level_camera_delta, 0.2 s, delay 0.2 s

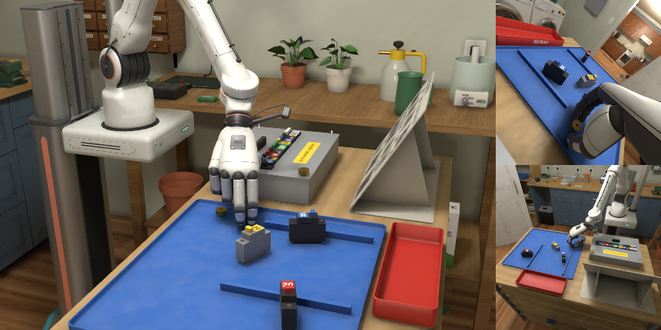R -11 574 1184, 0 100 0, -4 0 -100, 39, tips 21 36 176, 34 96 177, 9 96 178, -14 57 84, -31 58 75. Base. Camera 599, -1 36 93, 100 2 0

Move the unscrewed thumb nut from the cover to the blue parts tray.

R500480500500500500502t500503500i500502501m500499500r500500509l502498508 B500500500
